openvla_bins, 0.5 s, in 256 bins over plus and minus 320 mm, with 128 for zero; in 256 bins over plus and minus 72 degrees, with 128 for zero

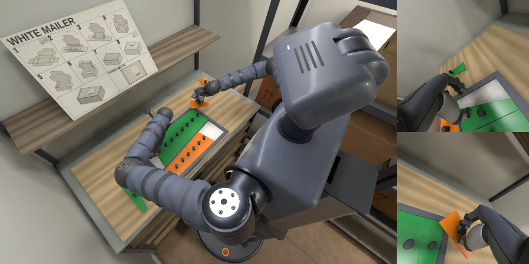R 7 -184 1095, -2 56 83, -50 -72 48, 6, tips 15 34 124, 24 54 125, 6 57 125, -10 43 56, -22 42 51. L -221 99 899, 1 58 81, 61 -65 46, 36, tips 15 -21 124, 23 -72 125, 6 -73 126, -10 -41 64, -21 -39 57. Base. Camera 889, 1 -56 -83

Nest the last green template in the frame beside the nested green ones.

152 172 101 128 162 179 0 128 128 128 128 128 128 128 128 128 128 128 128 128 128 128 109 169 100 129 126 128 97 128 128 128 128 128 128 128 128 128 128 128 128 128 128 129 128 128 128
